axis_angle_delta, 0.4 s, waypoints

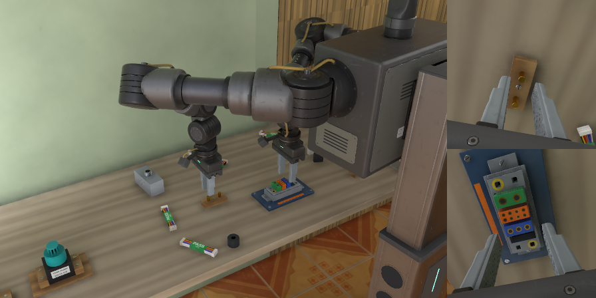R 319 54 75, 0 0 -100, 99 -14 0, 48. L 422 287 63, -1 0 -100, 99 -11 -1, 26. Base. Camera -515 884 858, 70 -50 -51, -59 -81 -3

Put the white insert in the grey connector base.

right position: 3.5 -7.0 1.1; rotation: 0.00 0.00 -1.00 25.4; gripper: 5.2
left position: 0.0 0.0 0.0
